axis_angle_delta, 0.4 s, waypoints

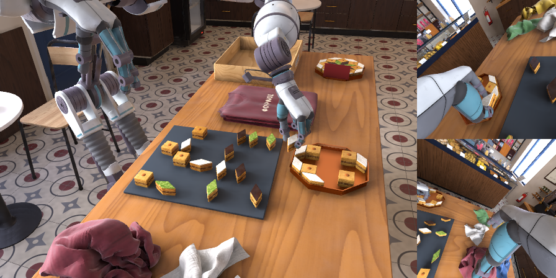R 573 -391 406, 0 0 -100, 100 0 0, 119, tips 21 -14 152, 30 130 154, 6 130 155. L 777 55 86, 0 1 -100, -96 28 0, 11, tips 21 -36 153, 23 -80 155, 9 -55 81. Base. Camera 1122 -764 652, -53 65 -54, 79 61 -5

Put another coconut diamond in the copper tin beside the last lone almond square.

right position: 0.0 0.0 0.0; rotation: 0.89 0.32 -0.32 0.1
left position: 14.8 1.1 -0.7; rotation: 0.00 0.05 -1.00 10.0; gripper: 0.0; thumb: 0.0 -0.7 -0.2; index: 0.1 0.7 -0.2; middle: 0.0 0.0 0.0
base: 0.0 0.0 0.0
